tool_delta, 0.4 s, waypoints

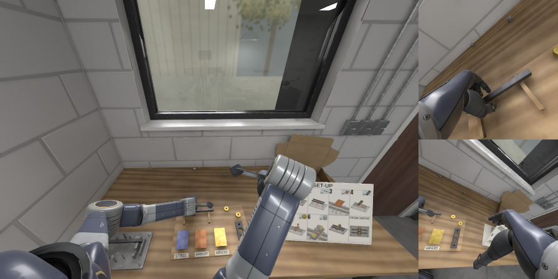R 174 404 307, 0 100 0, 31 0 95, 96, tips 15 -12 123, 21 106 124, 4 106 125, -13 107 122, -28 104 102. L -87 773 492, 0 100 0, 7 0 -100, 15, tips 15 -26 124, 15 -68 126, 6 -43 74, -10 -41 66, -21 -39 60. Base. Camera 803, 0 51 86, 100 0 0

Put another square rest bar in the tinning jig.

R500500500 L500500500500500500491t500493500i500507500m500500500r500500499l500500500 B500500500
